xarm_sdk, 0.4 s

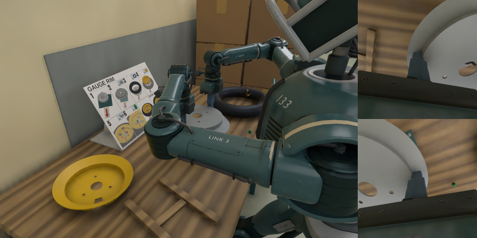R 364 -327 147, 1 2 -100, -30 -96 -2, 0. L 422 -119 146, -2 -2 -100, -27 -96 3, 0. Base. Camera 178 569 584, 31 -82 -48, -94 -34 -2
right.set_servo_cartesian([364.4, -327.4, 147.1, -178.8, -0.4, -17.2])
right.set_gripper_position(0)
left.set_servo_cartesian([422.0, -118.9, 145.7, 178.4, 0.9, -15.7])
left.set_gripper_position(0)
base.move(0.0, 0.0, 0.0)

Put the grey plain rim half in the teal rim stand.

right.set_servo_cartesian([354.3, -359.3, 125.0, -177.4, -0.5, -17.2])
left.set_servo_cartesian([406.6, -167.1, 123.5, 176.3, 0.5, -16.2])
base.move(-0.2, -0.2, 0.0)
